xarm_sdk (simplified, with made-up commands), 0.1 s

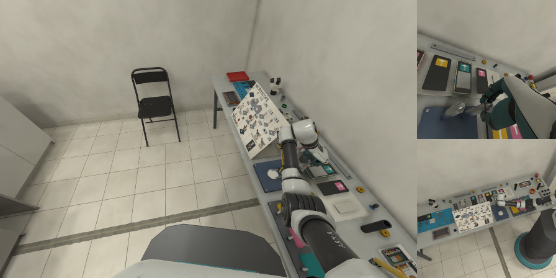R 510 -427 164, 0 0 -100, -22 -98 0, 11, tips 10 34 124, 24 59 125, 6 61 125, -10 43 56, -22 41 51. Base. Camera 73 5 783, 65 7 -76, 10 -99 0
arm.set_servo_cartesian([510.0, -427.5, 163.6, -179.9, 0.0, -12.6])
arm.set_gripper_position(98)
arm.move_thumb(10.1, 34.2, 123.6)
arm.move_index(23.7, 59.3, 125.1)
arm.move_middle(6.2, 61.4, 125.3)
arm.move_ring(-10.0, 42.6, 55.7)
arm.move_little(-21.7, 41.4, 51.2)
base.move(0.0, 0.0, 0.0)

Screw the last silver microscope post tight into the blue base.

arm.set_servo_cartesian([506.4, -427.3, 164.8, -179.9, -0.2, 5.8])
arm.set_gripper_position(0)
arm.move_thumb(19.1, 48.2, 119.6)
arm.move_index(22.7, 53.5, 123.2)
arm.move_middle(5.8, 52.6, 121.7)
arm.move_ring(-10.1, 42.9, 55.4)
arm.move_little(-21.3, 41.4, 51.2)
base.move(0.0, 0.1, 0.0)
